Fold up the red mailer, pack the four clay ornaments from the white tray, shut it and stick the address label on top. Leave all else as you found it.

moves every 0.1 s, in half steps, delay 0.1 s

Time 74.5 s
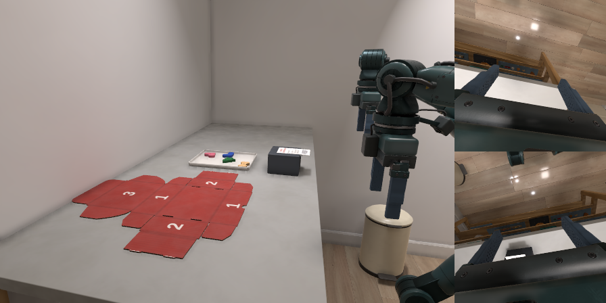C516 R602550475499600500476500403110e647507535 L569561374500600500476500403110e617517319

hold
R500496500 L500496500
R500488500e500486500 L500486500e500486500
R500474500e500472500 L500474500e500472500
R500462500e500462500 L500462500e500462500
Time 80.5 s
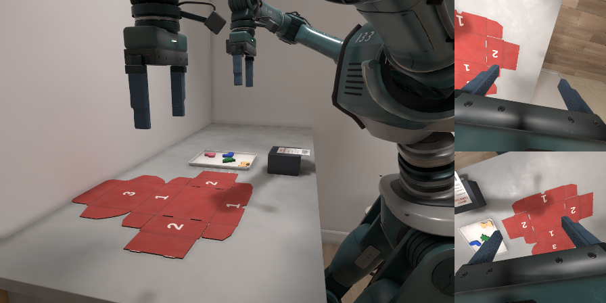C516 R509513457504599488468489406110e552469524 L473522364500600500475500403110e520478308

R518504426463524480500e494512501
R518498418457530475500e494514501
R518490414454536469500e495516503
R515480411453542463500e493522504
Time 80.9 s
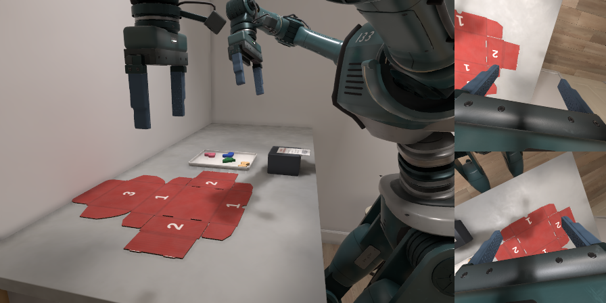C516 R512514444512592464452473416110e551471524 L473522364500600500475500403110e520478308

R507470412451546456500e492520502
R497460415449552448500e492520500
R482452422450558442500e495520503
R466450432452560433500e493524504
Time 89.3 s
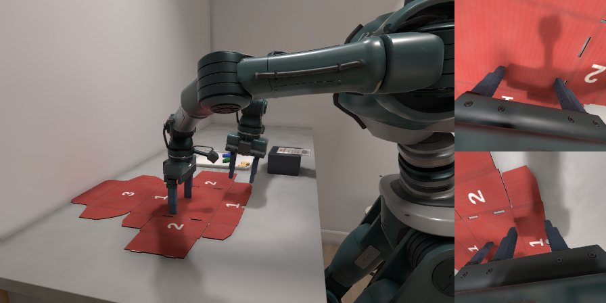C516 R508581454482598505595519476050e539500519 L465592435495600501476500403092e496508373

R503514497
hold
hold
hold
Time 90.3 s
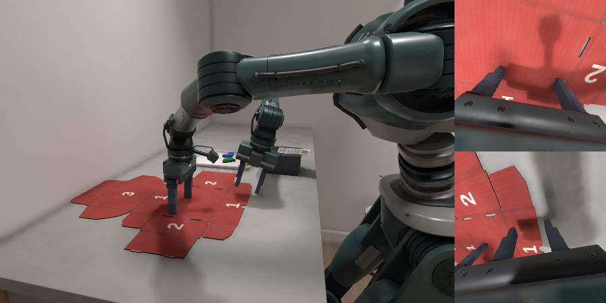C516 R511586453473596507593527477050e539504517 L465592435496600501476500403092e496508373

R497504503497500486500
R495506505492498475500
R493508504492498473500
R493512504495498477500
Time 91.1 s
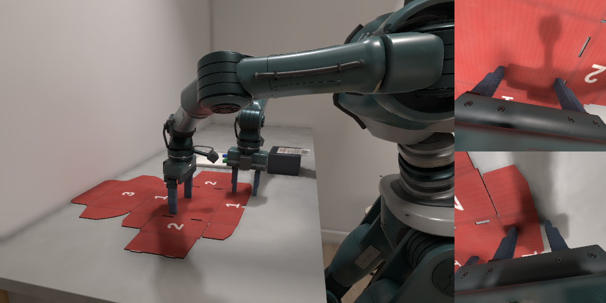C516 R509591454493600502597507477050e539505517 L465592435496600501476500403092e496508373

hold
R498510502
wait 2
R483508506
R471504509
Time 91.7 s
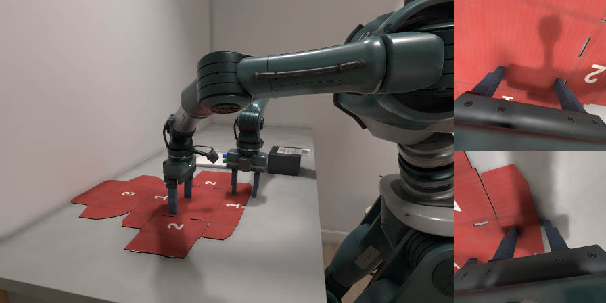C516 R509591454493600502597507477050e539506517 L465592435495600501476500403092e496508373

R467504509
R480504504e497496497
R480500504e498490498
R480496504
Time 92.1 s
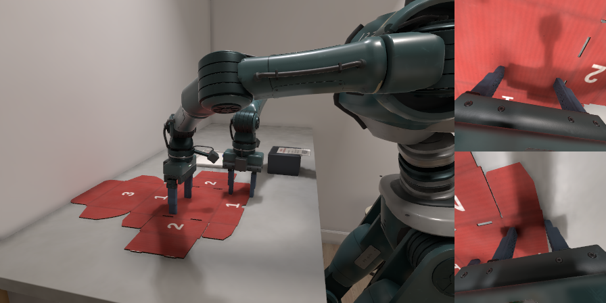C516 R507591455495600502597505477052e538506517 L465592435495600501476500403092e496508373

R482490504500500502500
R480484504
R479482505498502502500
R479482505498502502500
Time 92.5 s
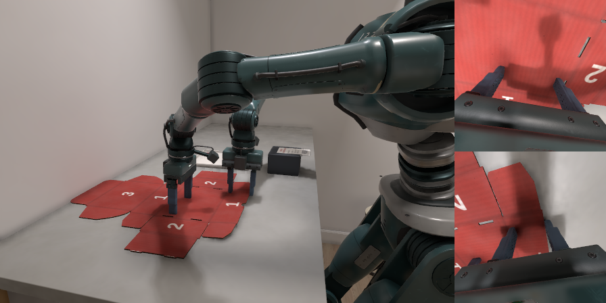C516 R507590455496600501597504477052e538505517 L465592435495600501476500403092e496508373

R477480505500500500500
R473478506500500500500
R471478507
R469478507500502502500
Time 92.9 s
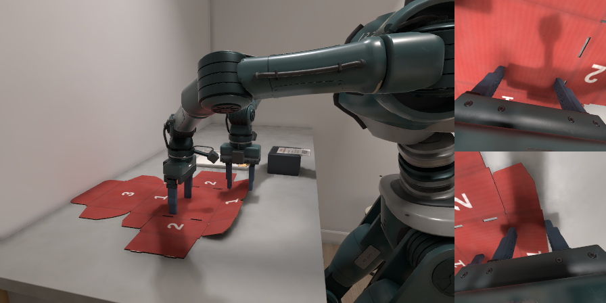C516 R506586455499600500597501477052e538503517 L465592435495600501476500403092e496508373

R467482507500502500500
R471484507499500504500
R490482502502500520500
R514488497507502533500
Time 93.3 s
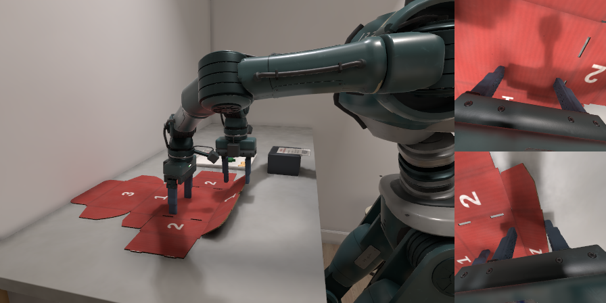C516 R504581456502600500597498477052e538501517 L465592435495600501476500403092e496508373

R533520493510502537500
R537548490508500535500
R523538491505500521500e494520491
Re495502495
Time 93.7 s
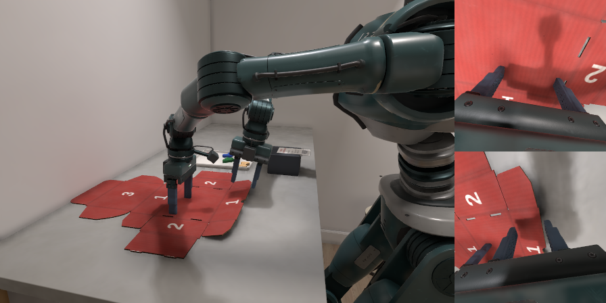C516 R509585455477597506594524477050e539502518 L465592435495600501476500403092e496508373

R496504501500500500500 Le502512502
hold
hold
hold
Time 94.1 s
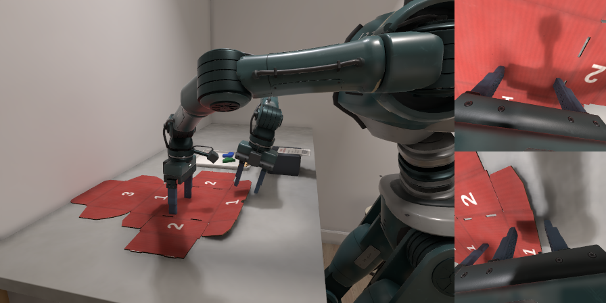C516 R510586454473596507593527477050e539502517 L465592435496600501476500403092e496507373

hold
R490510502502500510500
R485518505504498518500
R477514507504498518500
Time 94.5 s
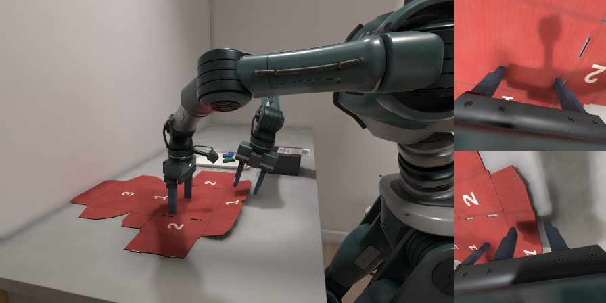C516 R510587454471595507593530477050e539502517 L465592435496600501476500403092e496507373

R469500507504500516500
R467472507504502518500
R465450508504500520500
R447444512504500518500
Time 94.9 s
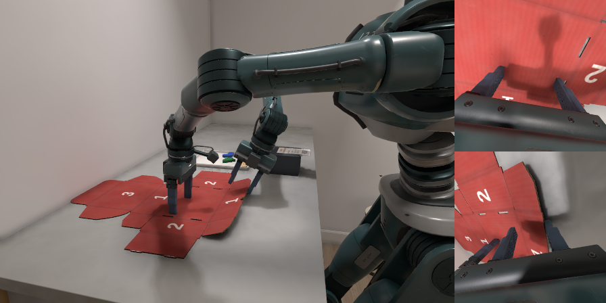C516 R505584456457590510587544479051e538503517 L465592435495600501476500403092e496507373

R438456516503500512500
R434470517
R434486517
R434502517e497494495
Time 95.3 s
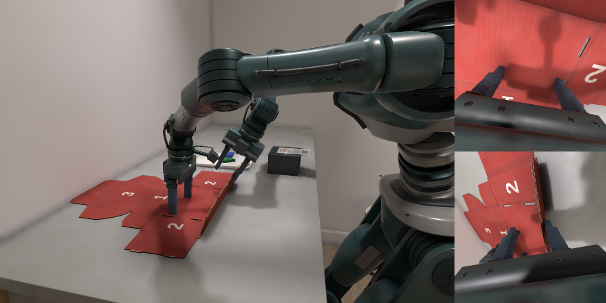C516 R494575458451586511584550480051e539498518 L465592435495600501476500403092e496507373

R436516516500500502500e491500488
R444528515501500506500e492512490
R454538512502500510500e491526488 Le502518502
R467542509504500509500
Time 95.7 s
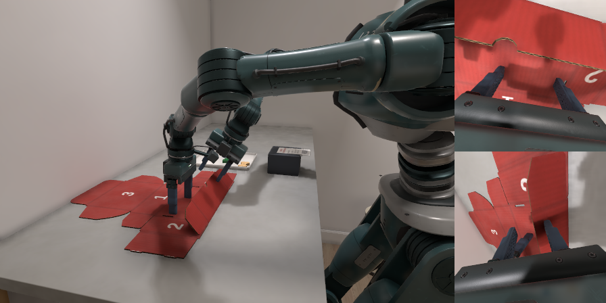C516 R482578461449585512583553480050e538498516 L465592435495600501476500403092e496507373

R475546508502500508500
R475554508501500506500
R479556507
R481554506
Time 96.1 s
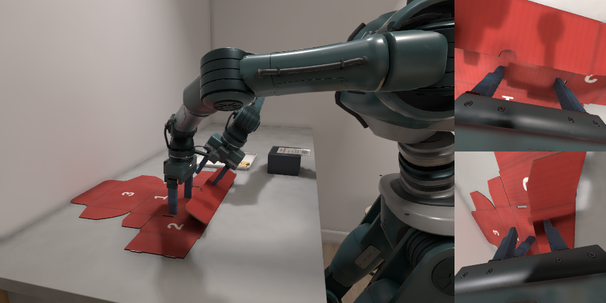C516 R480581461445583513580556481049e537501515 L465592435494600501476500403092e496507373

R481552506
hold
hold
hold
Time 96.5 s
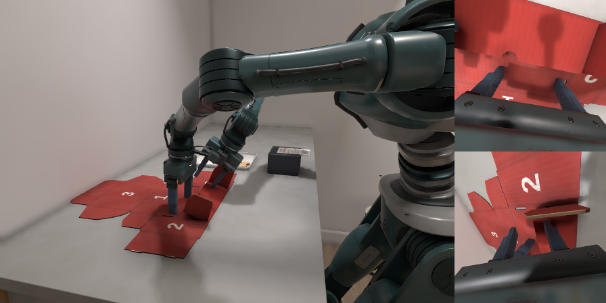C516 R479583462446583513581556481049e537503514 L465592435494600501476500403092e496507373

hold
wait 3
R491530504
R497508503496500493500
R508484500494500483500
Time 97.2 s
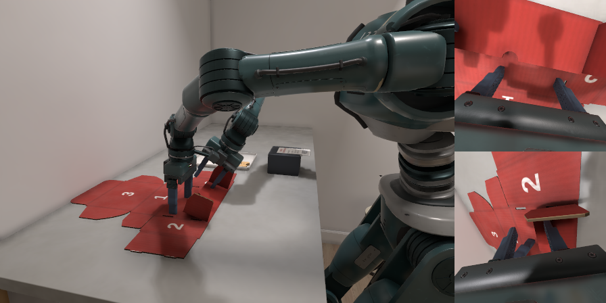C516 R479583462445583513581556481049e537503515 L465592435495600501476500403092e496507373

R529464493495500479500
R549452489495500477500
R556456485496500482500e511462514
R560468486495506487460e511470514
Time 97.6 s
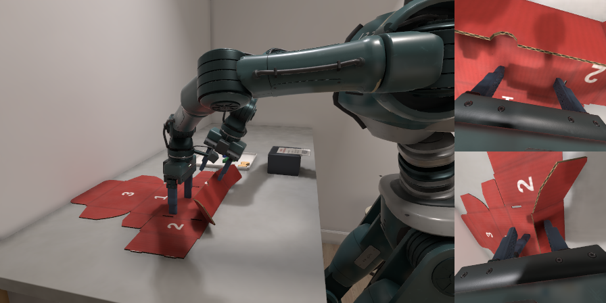C516 R486576460459591510588542479050e538496517 L465592435495600501476500403092e496507373

R564490492483532487460e514498517
R565510496470560486460e521520528
R564522500465572483460e526534533
R554524502468576485500e525532531
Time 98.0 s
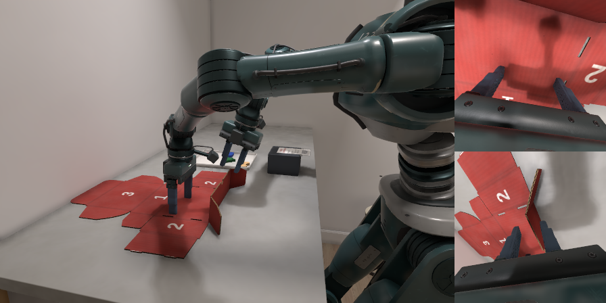C516 R500573458470595506584530454032e542495521 L465592435495600501476500403092e496507373

R537528508476580485500
R519530512484582485500
R508530517488582484500
R504534518488582484500
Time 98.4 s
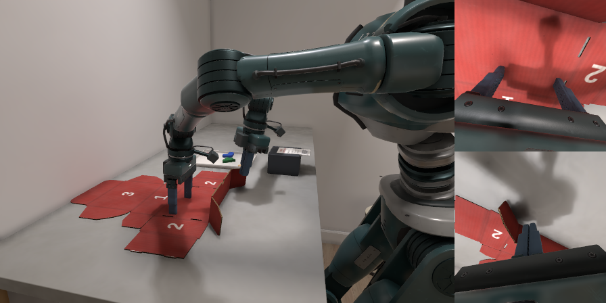C516 R509578460482598502543510410000e546502526 L465592435496600501476500403092e496507373

R501550522489584486500e509534504
R497560525492578490500e512534506
R496540517495546495500
R495516507498516498500
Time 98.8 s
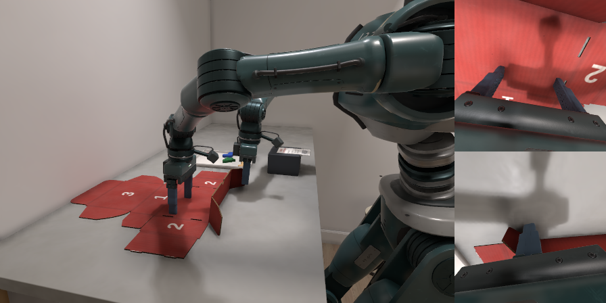C516 R510588464492600502484500401000e548510527 L465592435496600501476500403092e496507373

R496504501
hold
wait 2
R491500525495500505500
R480498550492500508500
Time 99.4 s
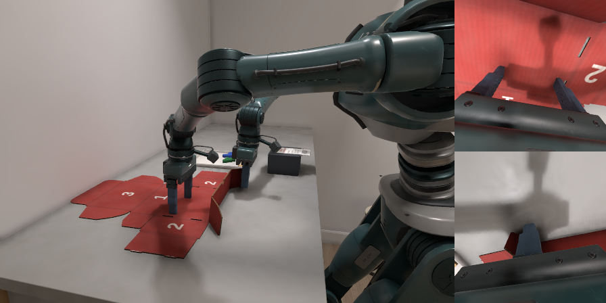C516 R510589465493600501477499403000e548511527 L465592435496600501476500403092e496507373

R463496555489498507500
R447494545491498504500
R439492528495500497500
R436488508498500492500
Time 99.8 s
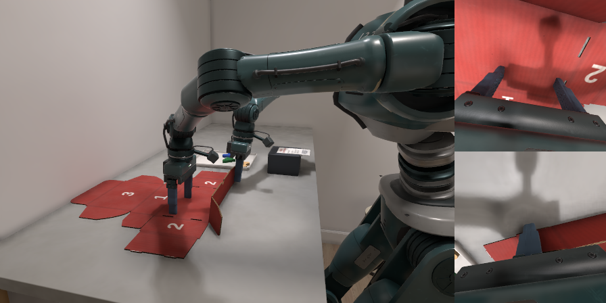C516 R505588474488599495478492403000e556510534 L465592435495600501476500403092e496507373

R438486487502500491500e452488461
R441484472504500489500
R452484458497500488500
R466488450490500490500
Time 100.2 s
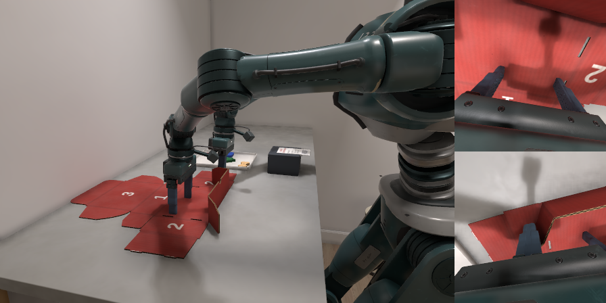C516 R491584474494600495477493403000e546508526 L465592435496600501476500403092e496507373

R482502449480500494500
R493514450473500500500
R504522456472502504500
R516528462477502505500
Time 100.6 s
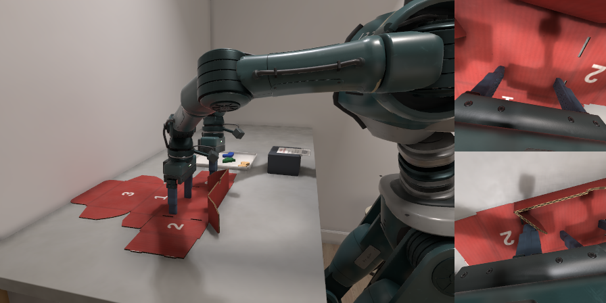C516 R486583462499598481477481405000e542512521 L465592435496600501476500403092e496507373

R523534464484500502500
R521524475492500502500
R513518487
R505512497
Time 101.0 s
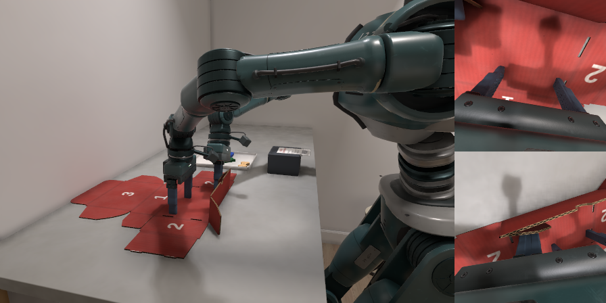C516 R491588455496595469477469408000e545517522 L465592435496600501476500403092e496507373

R500506500
R500506500500500498500
hold
hold
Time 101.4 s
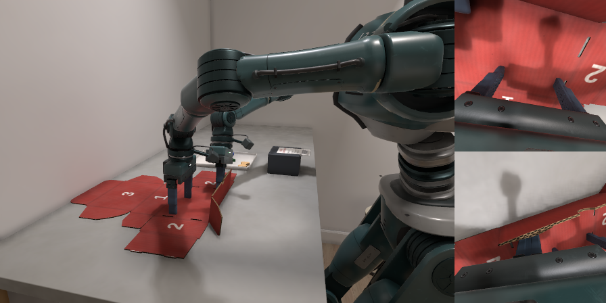C516 R491589454495595469477469408000e546518523 L465592435496600501476500403092e496507373

R479504533512500497500e490488494
R462506566522498497500e486480491
R475502581520500500500e502478510
R500500580513500501540e521484528
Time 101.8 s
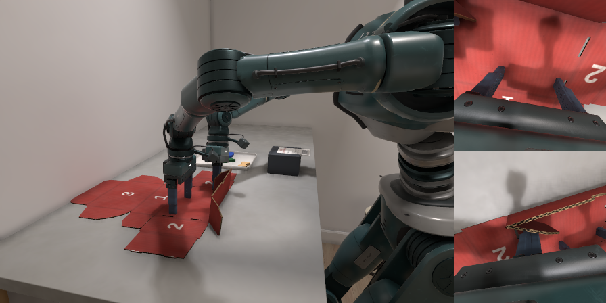C516 R488589461496597477477476406000e544516522 L465592435496600501476500403092e496507373

R480492574506500501540e515488519
R447488563502500500540e493492495
R425490552504500499540
R420496545506500499500
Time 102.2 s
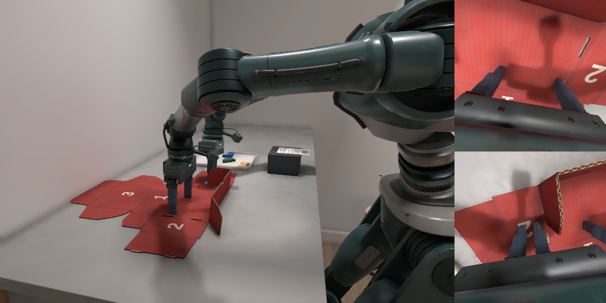C516 R482587477496598482477482404019e546513525 L465592435495600501476500403092e496507373

R414506536510500498500
R416516527512500497500
R432522517512500497500
R455526510508500498500
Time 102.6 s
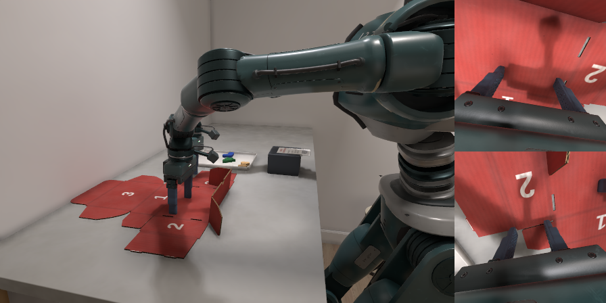C516 R465587485497599488477488403050e536514511 L465592435496600501476500403092e496507373

R477526505504500499500
R490522502
R494518501
hold
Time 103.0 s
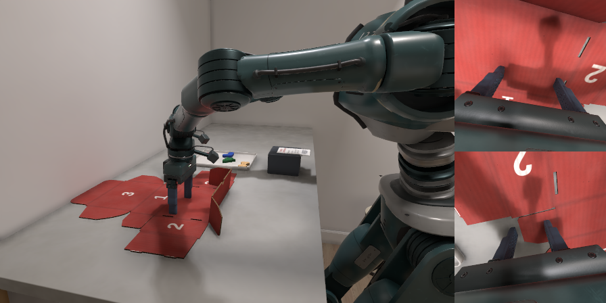C516 R460590486498600492477492403050e532517501 L465592435495600501476500403092e496507373

hold
R492510492
R488506482
R487504480
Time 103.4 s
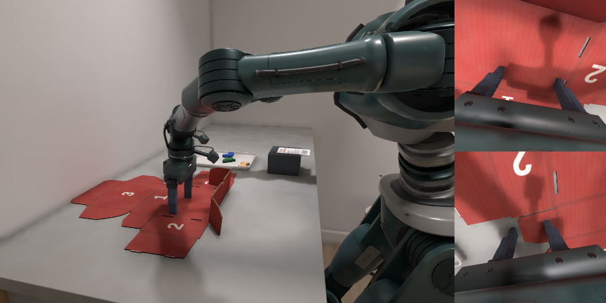C516 R459590486498600493476493403050e532517500 L465592435495600501476500403092e496507373

R493504487
R496500491
R496496491
R496492491500500500500
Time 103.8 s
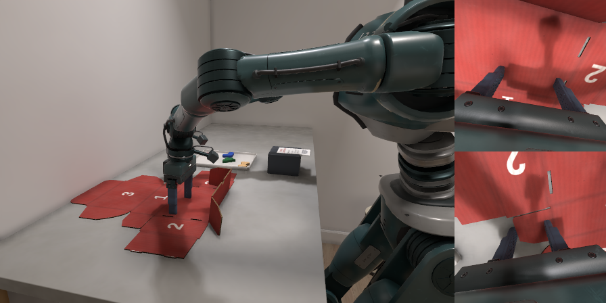C516 R458590485498600493477493403051e531517499 L465592435496600501476500403092e496507373

R496490491
R495486489500498500500
R495484487502498500500
R495484487502500500500
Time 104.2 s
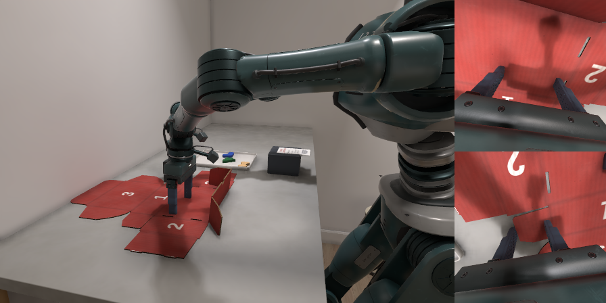C516 R458587484498600495477494403051e531515500 L465592435496600501476500403092e496507373

R493484485502500498500
R492484483502500498500
R491484479502500500500
R491486479502498500500
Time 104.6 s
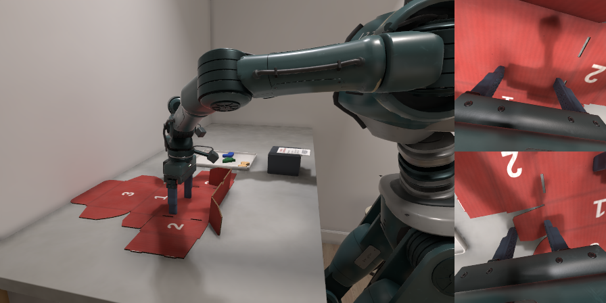C516 R458583483500600498476498403051e530513498 L465592435495600501476500403092e496507373

R494490481498498500500e495486497
R498490500484498504500
R503496522471500507500
R506522538465500510500
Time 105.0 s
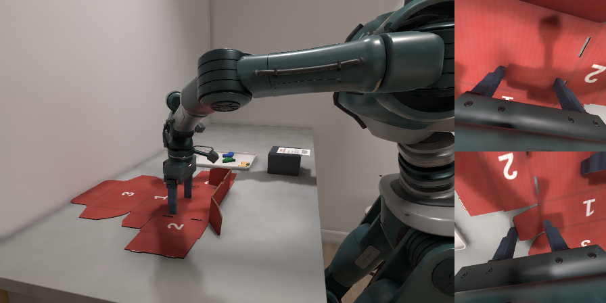C516 R458579481499600495477495403050e530510499 L465592435495600501476500403092e496507373

R506546538465500510500
R501538524479500505500
R498516511
hold
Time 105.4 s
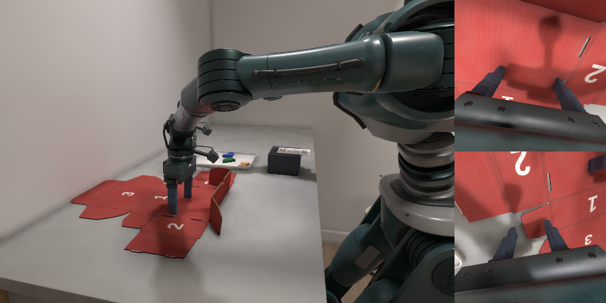C516 R459585488493596473478472406050e536517509 L465592435496600501476500403092e496507373

hold
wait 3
R498506498
hold
hold
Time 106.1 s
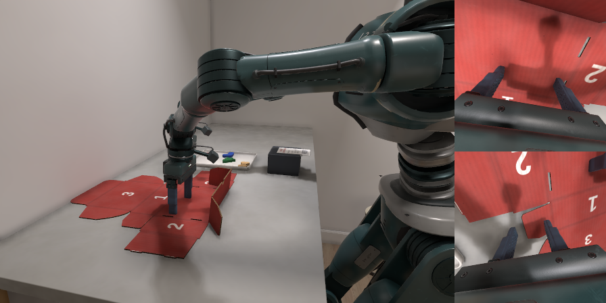C516 R459585488493596473478472406050e536517510 L465592435496600501476500403092e496507373

hold
R495514495490500502500
R493524487480500504500
R491518479480500502500
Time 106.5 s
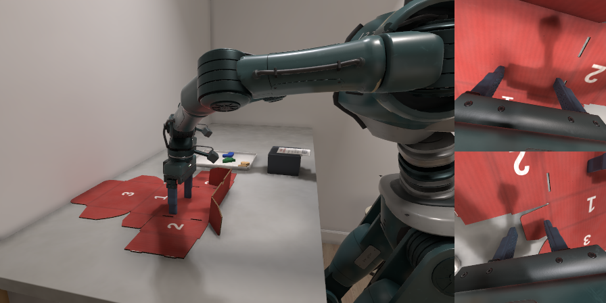C516 R459587487492595468478467408050e536518509 L465592435496600501476500403092e496507373

R490500472484500504500
R489478468482500504500
R488456474480502504500
R487452462482500504500
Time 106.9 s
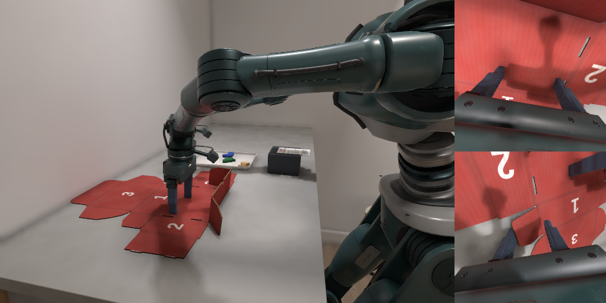C516 R458584481489589456479455413050e537520509 L465592435496600501476500403092e496507373

R486460454488500503500
R485474450e490486490
R484488448e485488481
R484504448e483498471
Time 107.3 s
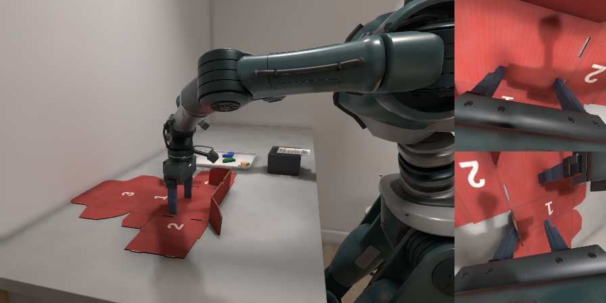C516 R455576471487586450480448417050e536518509 L465592435496600501476500403092e496507373

R485516452498500498500
R487528460494500501500
R488534466492500502500
R491532477492500502500
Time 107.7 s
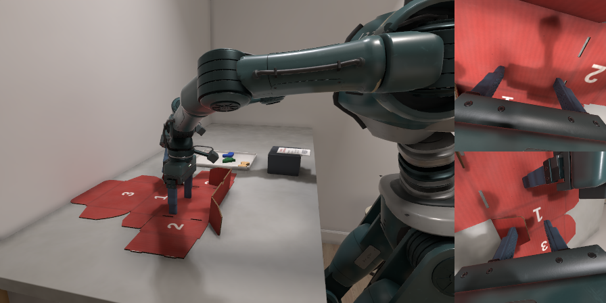C516 R453579461487584448481446418050e533519502 L465592435496600501476500403092e496507373

R493528487492500502500
R494524493
R495522495
R497514497
